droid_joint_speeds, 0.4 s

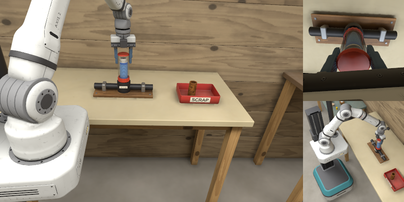R joints -63 29 98 0 53 150, 306 488 176, 0 0 -100, 100 6 0, 55. Torso joints 491. Base. Camera 302 -510 552, 13 85 -52, 99 -12 5

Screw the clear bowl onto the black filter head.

[0.00, 0.00, 0.00, -0.01, -0.01, -0.07, 0.39, 0.000, 0.000, 0.000, 0.000]
